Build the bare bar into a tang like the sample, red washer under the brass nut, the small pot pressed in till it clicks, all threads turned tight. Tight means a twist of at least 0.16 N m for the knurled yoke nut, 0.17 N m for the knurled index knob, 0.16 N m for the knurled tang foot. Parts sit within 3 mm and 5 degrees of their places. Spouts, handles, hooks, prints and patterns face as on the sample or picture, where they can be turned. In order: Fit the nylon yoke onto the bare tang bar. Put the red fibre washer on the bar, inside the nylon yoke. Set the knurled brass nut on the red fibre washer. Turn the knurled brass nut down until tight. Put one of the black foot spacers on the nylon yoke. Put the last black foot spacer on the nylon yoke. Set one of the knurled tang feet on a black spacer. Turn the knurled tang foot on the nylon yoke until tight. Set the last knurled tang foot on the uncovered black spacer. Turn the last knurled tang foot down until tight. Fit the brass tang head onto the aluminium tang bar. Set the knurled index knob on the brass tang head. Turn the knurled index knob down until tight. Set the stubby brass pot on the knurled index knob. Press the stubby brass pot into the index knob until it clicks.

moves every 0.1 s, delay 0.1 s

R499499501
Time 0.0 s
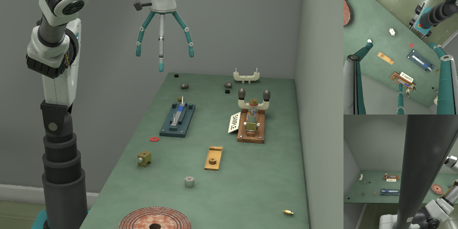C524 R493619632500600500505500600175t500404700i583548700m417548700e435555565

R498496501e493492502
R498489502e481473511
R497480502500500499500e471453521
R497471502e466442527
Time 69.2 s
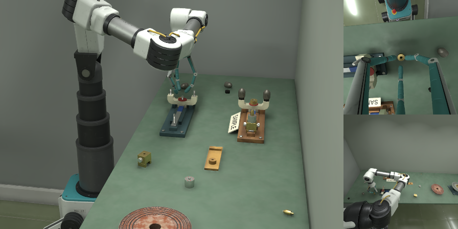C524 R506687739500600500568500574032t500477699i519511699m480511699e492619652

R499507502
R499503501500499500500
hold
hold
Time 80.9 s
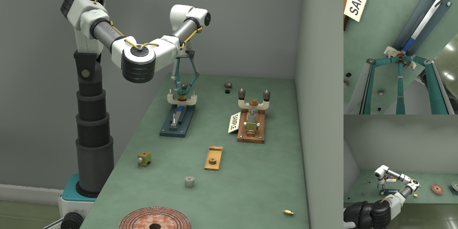C524 R507677713500600500402500521011t500488700i510505699m489505699e473623633

R499502502500576500500
R499502502500576500500i501503501m498501502
R499502502500577500500
R499502501500577500500
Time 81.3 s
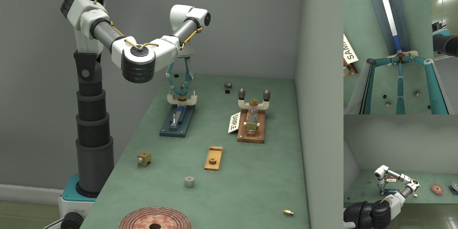C524 R507677713500600500449500586011t500488700i511505700m489505700e473623633

R498502501500573500500m498502501
R498500501500553501500
R498498501500527501500m498502501
R499497501500490500500e498494496
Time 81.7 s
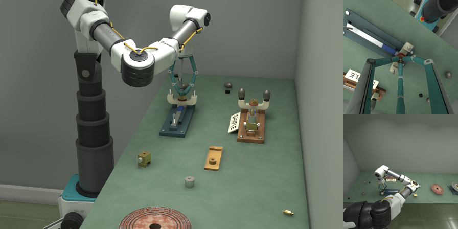C524 R507677713500600500518500598012t500488700i510507700m489506700e472626634

R499497501500459500500
R499498501500438500500i499498499m500501500
R499499501500429500500m502499499
R499499501500426500500
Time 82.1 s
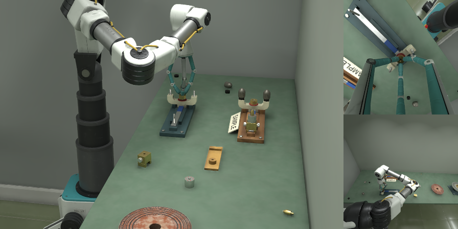C524 R507677713500600500478500598013t500488700i511507700m488507700e473624634

R499499501500424500500
R499499501500424500500
R499499502500424500500
R499498502500424499500
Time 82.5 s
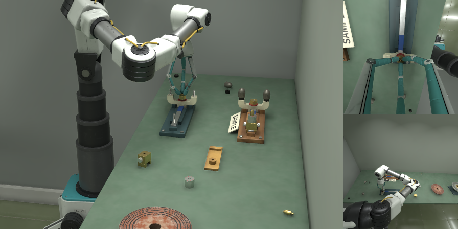C524 R507677713499600500413499550011t500488700i510506699m489506700e473622633

R499499501500424499500
R499499501500424499500
R499499501500424500500e499488495
R499499502500424500500
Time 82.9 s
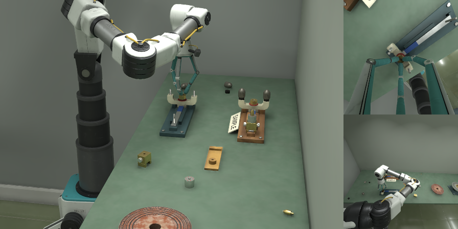C524 R507677713500600500405500469011t500488700i510506699m489506700e474619633

R499498501500424500500
R499499501500424500500
R499499501500424500500
R499499501500424500500
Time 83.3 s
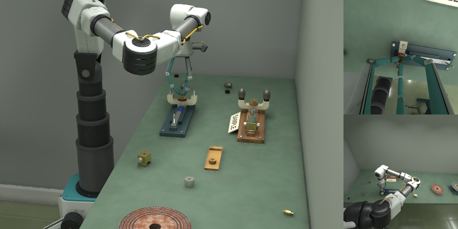C524 R507677713500600500459500409011t500488700i510506699m489506700e474616632

R499499501500424500500
R499499501500424500500
R499499501500424500500
R499499501500424500500
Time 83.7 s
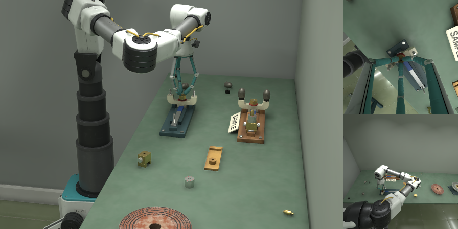C524 R507677713500600500549500413011t500488700i510506699m489506700e474614631

R499499501500424500500
R499499501500424500500e497491495
R499498501500424500500
R499499501500424500500
